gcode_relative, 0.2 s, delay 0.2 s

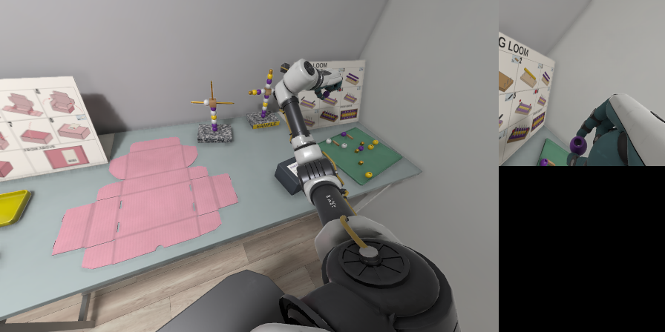R 483 -697 252, -5 -60 -80, -1 -80 60, 11, tips 15 27 124, 15 63 125, 6 44 67, -10 41 60, -21 41 54. Base. Head -35 41. Camera 134 -47 534, 50 -44 -75, -57 -81 9

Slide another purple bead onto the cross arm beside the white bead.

G91 G1 X2.6 Y7.3 Z3.9 A-0.4 B0.1 C0.0 S0.0
M100 (thumb) 0.0 1.0 -1.0
M100 (index) 0.6 -2.4 -1.2
M100 (base) 12.9 38.6 5.0
